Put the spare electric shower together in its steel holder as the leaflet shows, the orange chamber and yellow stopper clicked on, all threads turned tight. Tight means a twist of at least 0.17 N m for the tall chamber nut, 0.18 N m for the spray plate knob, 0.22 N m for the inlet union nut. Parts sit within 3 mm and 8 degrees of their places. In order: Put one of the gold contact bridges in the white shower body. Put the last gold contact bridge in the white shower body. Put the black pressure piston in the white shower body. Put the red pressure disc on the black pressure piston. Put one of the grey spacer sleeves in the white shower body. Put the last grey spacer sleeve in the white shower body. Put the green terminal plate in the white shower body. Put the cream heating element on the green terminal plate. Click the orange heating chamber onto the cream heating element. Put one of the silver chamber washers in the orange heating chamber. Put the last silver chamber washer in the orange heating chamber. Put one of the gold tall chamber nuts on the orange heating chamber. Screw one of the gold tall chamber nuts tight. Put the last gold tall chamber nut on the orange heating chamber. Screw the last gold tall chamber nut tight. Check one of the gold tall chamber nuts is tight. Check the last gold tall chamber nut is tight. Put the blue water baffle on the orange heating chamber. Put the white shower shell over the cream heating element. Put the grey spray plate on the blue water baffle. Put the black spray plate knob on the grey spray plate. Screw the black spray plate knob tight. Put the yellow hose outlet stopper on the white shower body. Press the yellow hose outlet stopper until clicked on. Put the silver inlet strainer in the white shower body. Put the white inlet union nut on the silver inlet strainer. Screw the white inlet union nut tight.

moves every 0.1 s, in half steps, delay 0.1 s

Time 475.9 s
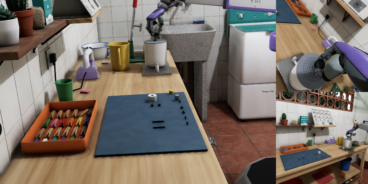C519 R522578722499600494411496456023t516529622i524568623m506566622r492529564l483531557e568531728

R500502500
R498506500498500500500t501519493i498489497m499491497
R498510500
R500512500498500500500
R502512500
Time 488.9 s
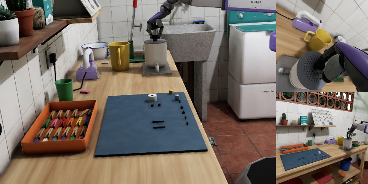C519 R522582722500600499418501557023t514526622i524565623m506564623r492529569l484530559e569533699

R502498498502630498500r500500496l500500498
R502496498502632498500
R502496500502630498500
R502496498502626496500t502513496i499493498m499492497r500500498
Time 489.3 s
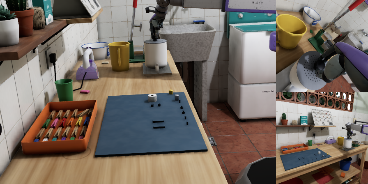C519 R522582722499600499480501598023t514526622i524564623m507564623r492528566l483530557e556533690

R502496498500606496500t501505499i500498500m500498499r500500499
R502496498500576496500t501500500i500501500m500501500r500500501
R502496500500520498500t501499500
R502498500500468498500i500501500
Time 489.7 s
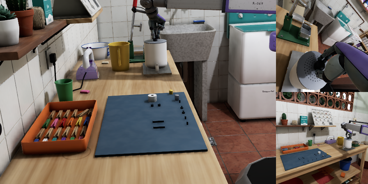C519 R522582722499600500552500586026t513524622i524566623m506566623r492528566l483530557e536533691

R502498500498418500500t501499500i500501500m500500499
R500498500500388500500t500498500i500503500m500503500
R500498500500374500500t500497500i500503500
R500498498500370500500i500502500
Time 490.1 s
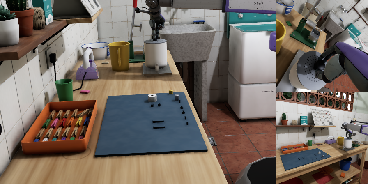C519 R522582723500600500498500600030t514522622i524568623m506568623r492528566l484530557e553533689

R500498498500370502500t500500499m500503500r500500503l500500503
R500498498500370504500t500502500i500501500l499501508
R502496498498370504500r499502506l499500507
R502496498498372504500t501502500r499502506
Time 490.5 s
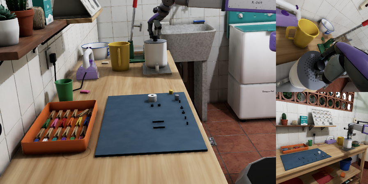C519 R521582722502600500422501562033t514522622i524570623m506571623r492528570l483531562e570533701

R500496500498370504500i499501500r499502505l500501507
R500498500498374504500t501502500i499499500m500497500r500502505l500502507
R498496500498394504500t500505500i500496500m500494500
R500496498498424502500
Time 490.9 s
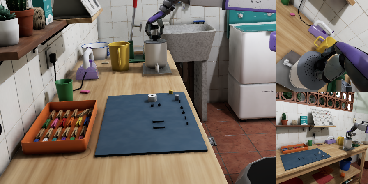C519 R522582722501600501402501482031t515524622i523570623m506570623r491531577l482532569e569533720

R500498498498480500500t499500500i500496500m500494500
R500498500498532500500i500496500m500497500
R500498500498582500500i500495500m500499500
R502498500498612500500t501506499i500499500m500497499
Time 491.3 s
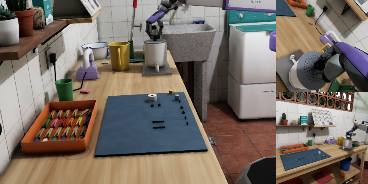C519 R521582722500600501403500476027t514523622i524565623m506565624r492532578l482532570e570533718

R502498498500626500500t502514497i499496499m500493497r500499497l501500498
R502498500502630500500t503520494i498493498m499490496r500499496l501499496
R500498500502630500500t503520493i498491497m499488495r500499496
R500498500502632500500t503519494r500499496l502499496
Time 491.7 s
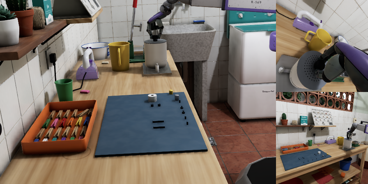C519 R522582722501600499417501556024t515526622i524565623m506565623r492531576l483532567e568533699

R502498500504630500500r500499496l502500496
R502496500504630498500r500499496l501500496
R502496500502632498500m500490496r500499496l501499496
R502496500502628498500t501514496i499493499m500492497l501500498
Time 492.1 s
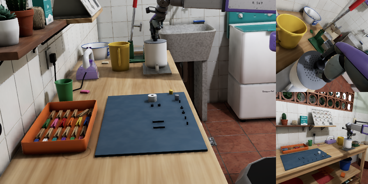C519 R522582722499600499490501600024t515526622i524565622m506564623r492530572l484531562e550533689

R502496500502608498500t500505499i500498500m500497499r500500501l500500501
R502496500502576496500t501500500i500501500m499500500r500501502
R502496500500520498500t501500500m500501500l500500502
R502498500500468498500t501500500i500501500
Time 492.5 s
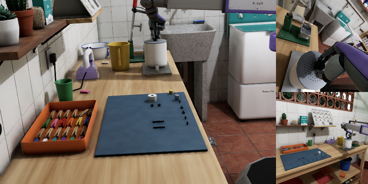C519 R522582722499600500552500586027t515524622i524566623m506565623r492530572l483531562e536533690

R502498500498420500500t501500500i500501500m500501500
R500498500500388500500t500498500i500503500m500502500
R500498500500372500500m500502500
R500498498500370500500i500501500m500502499
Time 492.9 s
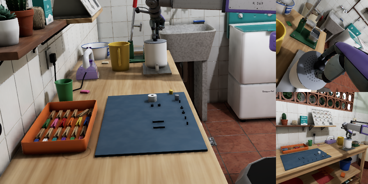C519 R522582722500600499497501600030t516523622i524568623m506567623r492530572l484531563e553533689

R500498498500370502500t500500499m500503499r500500502l500500503
R500498498500370504500t500502499i500501500r499501503l499501505
R500496500500370504500m500502500r499501503l499501505
R500496500498372504500t499501500i500502500r500501503l499501504
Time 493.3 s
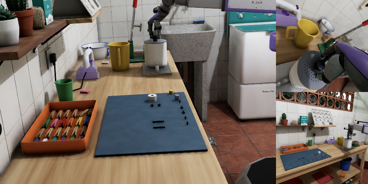C519 R522582722501600500422501562032t516523622i524569623m506570623r491531575l483531566e570534701

R500496500498370502500r500500502
R500496498498374502500l500501502
R500496498498394504500l500501502
R500496498496420504500
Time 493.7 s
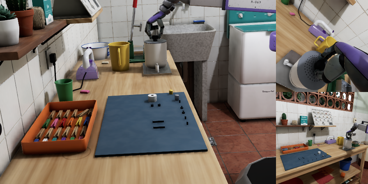C519 R522582722501600501402501482032t515523622i524571623m506571623r491531578l482532569e569533720

R500498498496454502500
R500498500t500501500
hold
hold
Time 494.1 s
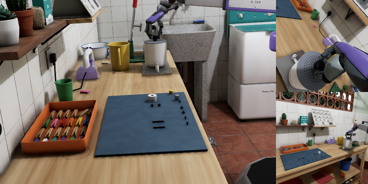C519 R521582722500600500410500455033t515523622i524571623m506571623r491531578l482532570e567533725

hold
Ri500498500m501497500l500500501
Rt500500501i500497500m501496500
Rt500500501i500497500m500495500
Rt500500499i500497500m500495500
